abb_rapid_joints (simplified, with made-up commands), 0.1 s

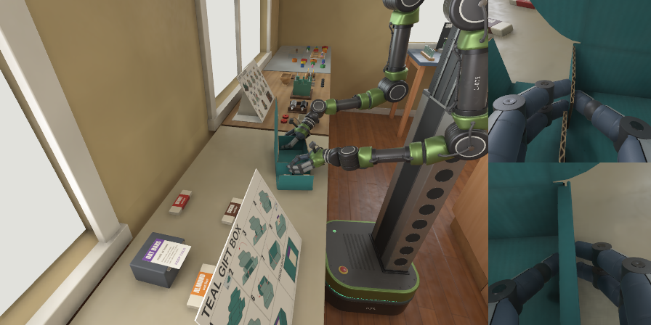R joints -7 -16 97 50 -49 53, 498 -114 878, 71 1 -71, 6 -100 5, 6, tips 0 -12 145, 12 11 146, -12 10 145. L joints -19 -24 94 93 -18 7, 473 104 903, 92 7 -39, 8 -100 1, 0, tips 0 8 144, 12 -5 146, -12 -5 145. Torso joints 755. Base. Camera 558 1026 1554, 10 -82 -57, -99 -10 -3
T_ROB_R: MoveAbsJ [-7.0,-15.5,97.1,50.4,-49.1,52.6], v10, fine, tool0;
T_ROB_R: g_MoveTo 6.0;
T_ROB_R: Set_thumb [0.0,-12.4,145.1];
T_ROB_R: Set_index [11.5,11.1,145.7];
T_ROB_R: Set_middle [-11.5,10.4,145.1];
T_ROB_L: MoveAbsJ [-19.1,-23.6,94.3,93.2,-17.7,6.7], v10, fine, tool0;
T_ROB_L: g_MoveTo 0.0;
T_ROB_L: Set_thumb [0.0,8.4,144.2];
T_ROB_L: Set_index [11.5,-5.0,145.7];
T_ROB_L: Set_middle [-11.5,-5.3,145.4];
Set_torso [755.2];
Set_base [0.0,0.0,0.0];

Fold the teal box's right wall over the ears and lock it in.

T_ROB_R: MoveAbsJ [-6.8,-16.4,95.4,55.2,-46.3,48.5], v200, fine, tool0;
T_ROB_R: g_MoveTo 0.0;
T_ROB_R: Set_thumb [0.0,14.8,128.5];
T_ROB_R: Set_index [11.5,-9.5,135.7];
T_ROB_R: Set_middle [-11.5,-8.2,136.1];
T_ROB_L: MoveAbsJ [-18.8,-23.6,94.2,93.8,-18.4,5.3], v30, fine, tool0;
T_ROB_L: Set_thumb [0.0,-17.8,128.9];
T_ROB_L: Set_index [11.5,24.9,126.6];
T_ROB_L: Set_middle [-11.5,16.5,132.6];
Set_torso [754.0];
Set_base [0.1,-0.1,0.0];
